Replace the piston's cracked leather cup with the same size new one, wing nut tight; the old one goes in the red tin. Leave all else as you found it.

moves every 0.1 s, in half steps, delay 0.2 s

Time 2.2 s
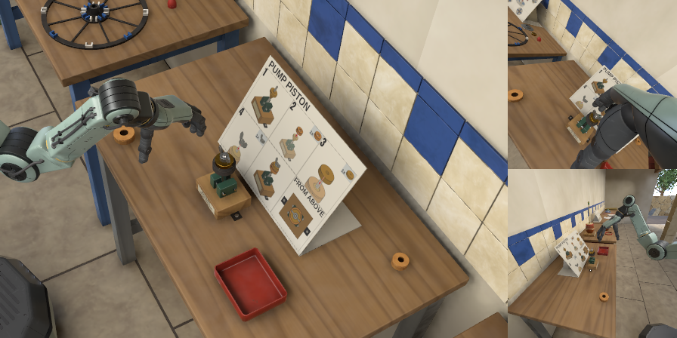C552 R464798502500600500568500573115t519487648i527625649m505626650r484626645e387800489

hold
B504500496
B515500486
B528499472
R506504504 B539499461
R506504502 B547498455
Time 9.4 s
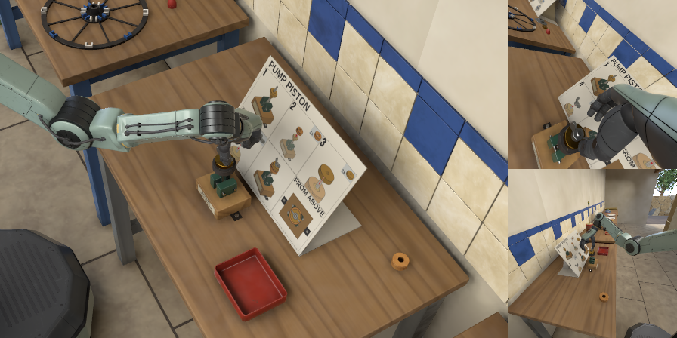C552 R503824518500600500547500588052t520520649i531591650m508590649r487548579e414794508

R516500514t497504500
R515500519
R511500524
R505500534
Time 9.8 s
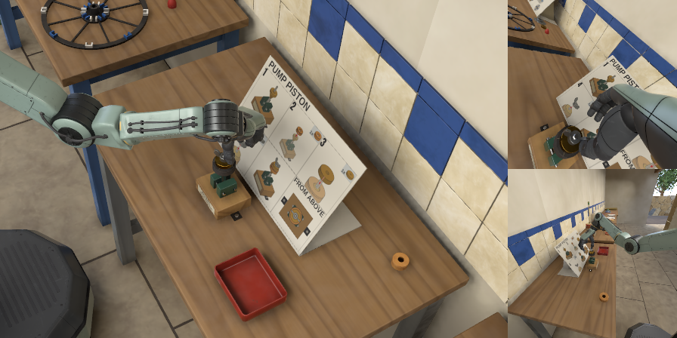C552 R505824520500600500547500588051t518520649i531591650m508590649r487548579e415792509

R497500540t501504499
R479500537t502505499
R466500526t503504499
R457498510t504503500
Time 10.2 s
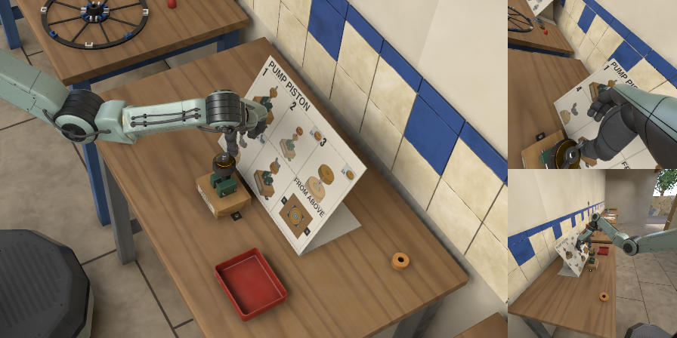C552 R506824527500600500547500588050t516522649i531591650m508590649r487548579e416792512

R456500491
R464502475t505499501
R475502463t504496501
R492500457t503494501
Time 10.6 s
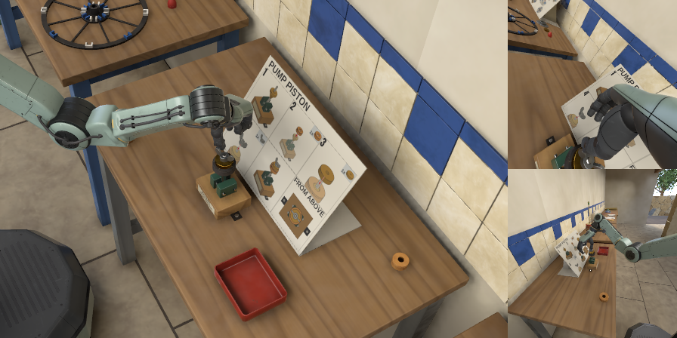C552 R497823528501600500546500589044t518527648i531591650m508591649r487548579e411801514

R509500456t501493500
R525500464t500493500
R537498475t498495500
R542498493t497496500
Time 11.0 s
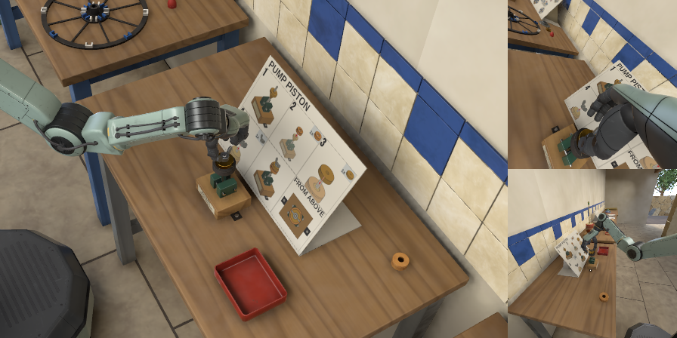C552 R496824519500600500547500588048t523523649i531591650m508591649r487548579e410801509

R542498509t495498500
R534498526
R523498537t495502500
R508500543t496504500
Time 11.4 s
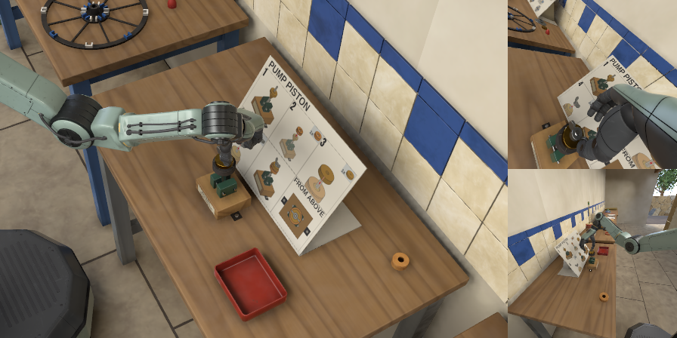C552 R505823518499600500547500588054t522517649i531591650m508591649r487548579e415792508

R491500544t498505500
R475500536t500507500
R463500523t502507500
R457500508t504506500
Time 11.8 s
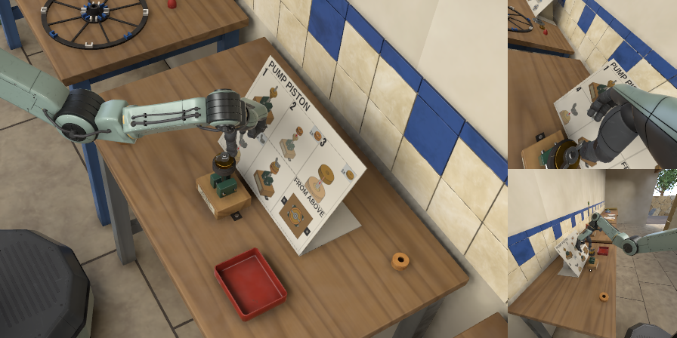C552 R505823527500600500547500588054t515517649i531591650m508591649r487548579e416792512

R457500493t506505500
R464500475t507501500
R477502461
R494502454t504496500
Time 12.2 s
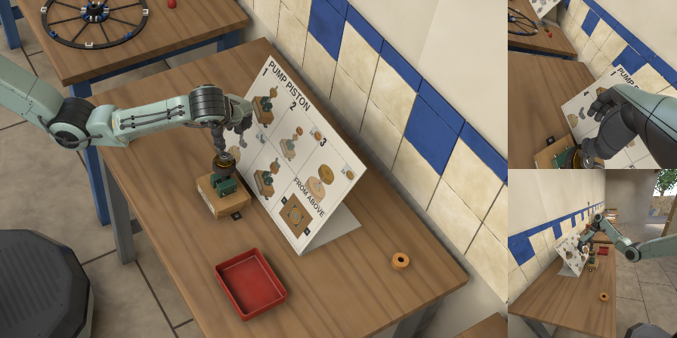C552 R497823528501600500546500589045t517527648i531591650m508591649r487548579e411801514

R509502456t502494501
R526498466t500493501
R538498479t498494501
R542498495t496495500
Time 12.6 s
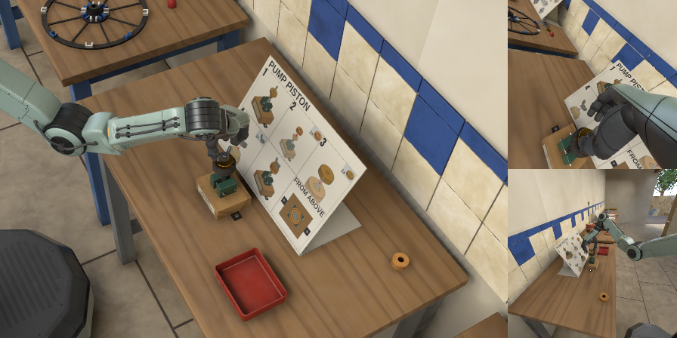C552 R496823519500600500547500588047t524525649i531591650m508591649r487548579e410800509

R542498511t495497500
R535498528t494500499
R521500538
R503500543t496504499
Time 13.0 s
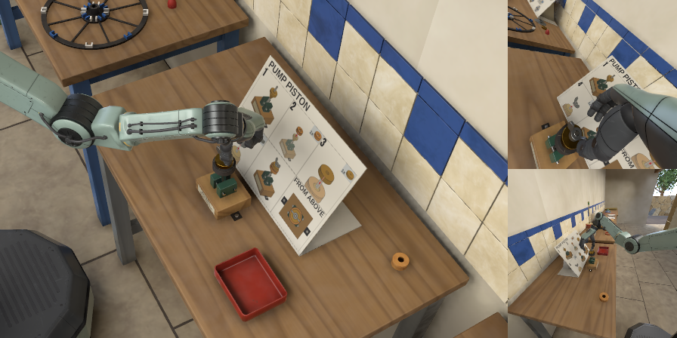C552 R505823519499600500547500588055t522517649i531591650m508591649r487548579e416792508

R489498542t498506500
R472498535t500507500
R461500523t502507500
R457500508t505506500
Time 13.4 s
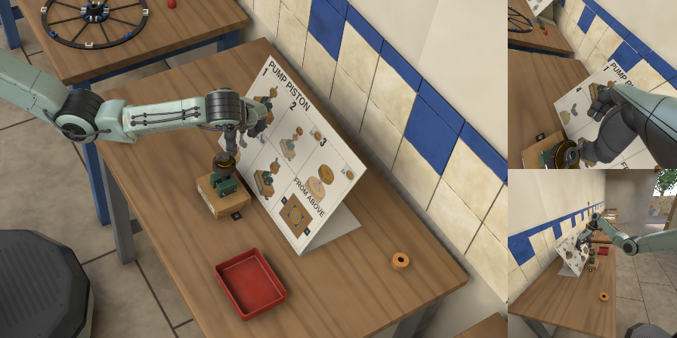C552 R505823527500600500547500588054t515518648i531591650m508591649r487548579e416792512

R458500491t506505500
R465502472t507501501
R479502460t505497501
R496500454t504495501
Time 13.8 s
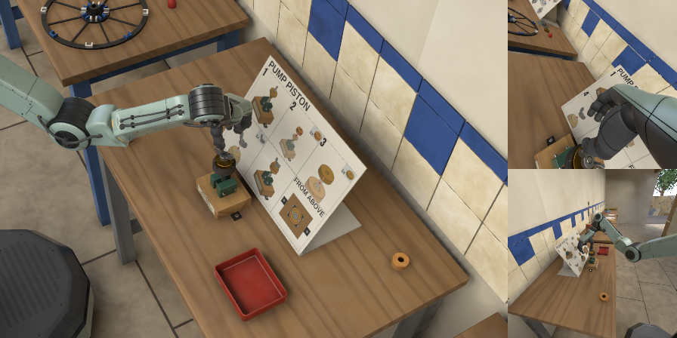C552 R497823528501600500546500589044t517527648i531591650m508591649r487548579e411801513

R513500457t502494500
R528500465t499493500
R538500479
R541498497t496495500
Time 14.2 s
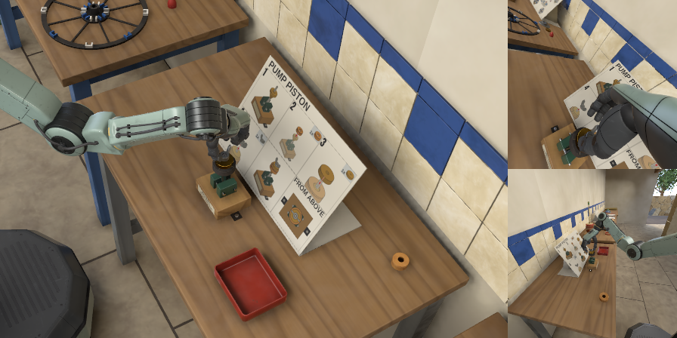C552 R497823518500600500547500588047t524525649i531591650m508591649r487548579e410800509

R541498514t495497500
R533498530
R519498540t495502500
R502500543t496504500
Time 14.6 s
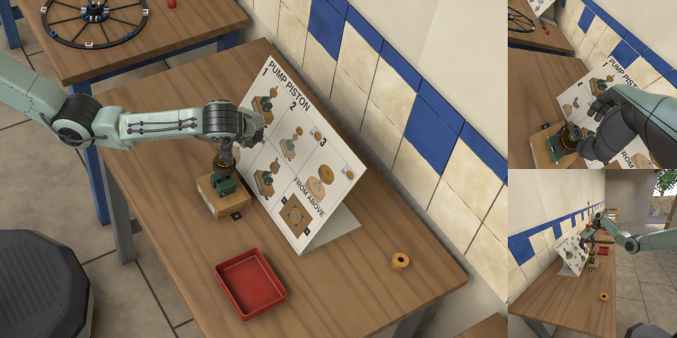C552 R505823519499600500547500588055t522517649i531591650m508591649r487548579e416791508

R487500543t498506500
R472500533t500508500
R460500521t503508500
R455500504t505506500
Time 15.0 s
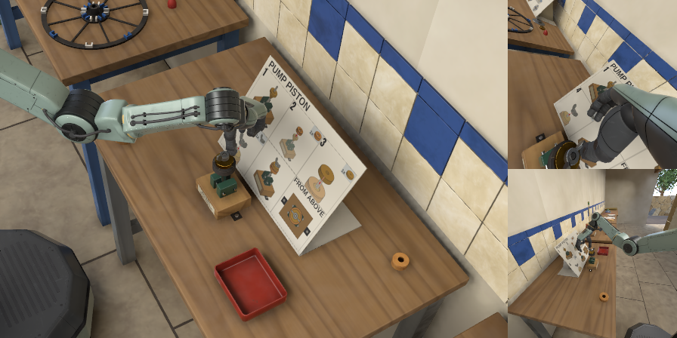C552 R505822527500600500547500588054t515517649i531591650m508591649r487548579e416793512

R457500487t507504500
R467502470t506500500
R481502460t505497500
R498500455t503495500
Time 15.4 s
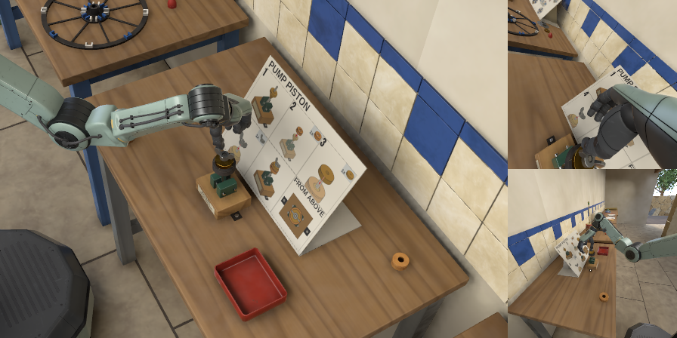C552 R496822527501600500546500589044t518527648i531591650m508591649r487548579e411801513

R516500458t501494501
R530500467t499494501
R536498482t498494501
R532498495t496496500
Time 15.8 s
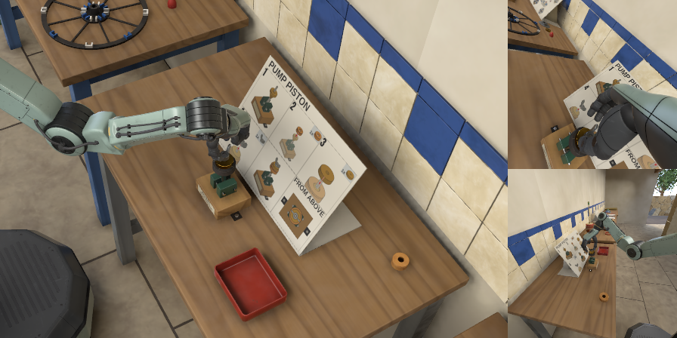C552 R497822518500600500547500588047t524524649i531591650m508591649r487548579e410800509

R527498507
R523500515t495500499
R511500511i500498500m500498500
R487504499t499501500i500494500m500495500
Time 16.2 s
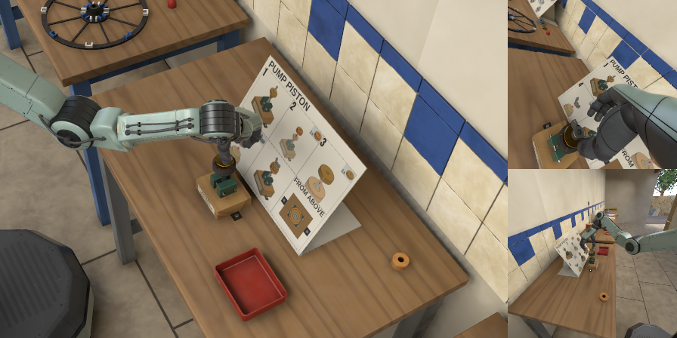C552 R504822518500600500547500588052t521519649i531591650m508591649r487548579e415793508

R467506486i500491500m500492500
R459506480t501502500i499500500m500501500
R465506485t501512498i499497499m500497499r500501499
R481504493t501502500i500498500m500498500r500500501
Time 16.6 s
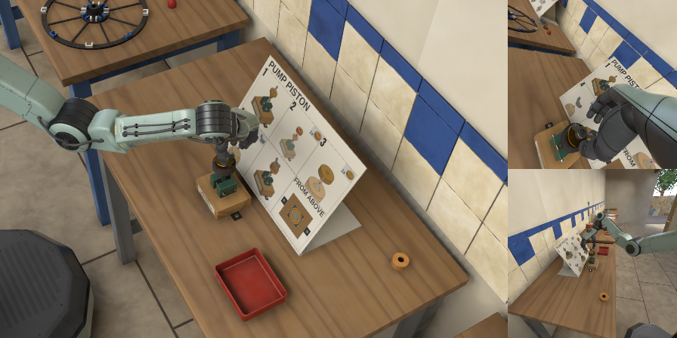C552 R500823517500600500547500588045t519520649i531584650m508585649r487548579e413795508

Rt500503500r500500501
Rt500502501i501497501m500497501
R500500500i500497500m500497500
Rt500504500m500497500
